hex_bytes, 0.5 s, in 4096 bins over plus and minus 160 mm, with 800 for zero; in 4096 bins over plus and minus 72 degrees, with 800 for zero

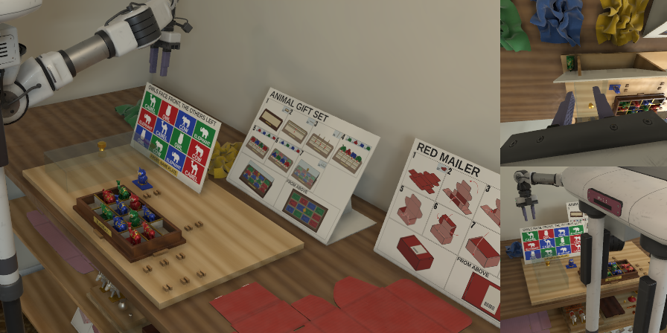R -239 639 1904, -9 98 -16, 77 -3 -63, 35. Base. Camera 913, 2 44 90, 100 -5 0

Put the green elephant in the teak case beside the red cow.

AEA68BA54823824927AF3800800800
